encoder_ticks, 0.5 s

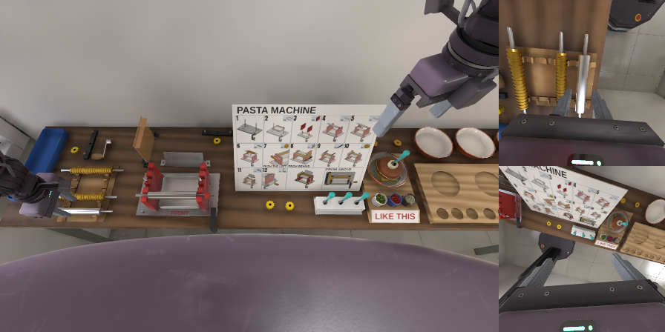R joints 156 58 -136 126 -84 32 126, 377 -276 438, 0 0 -100, 34 -94 0, 110. L joints 67 83 -109 84 -48 1 1, 334 541 76, 0 0 -100, -100 1 0, 38. Torso joints 927. Base. Head 0 63. Camera 118 2 768, 45 0 -89, 0 -100 0
3819,2708,495,3480,1097,2410,3483,110,2811,2995,809,3006,1500,2063,2064,38,927,0,0,2048,2047,2764

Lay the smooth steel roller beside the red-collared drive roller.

3819,2708,496,3480,1097,2410,3483,110,2807,2993,808,3001,1507,2062,2065,38,927,0,0,2048,2048,2764
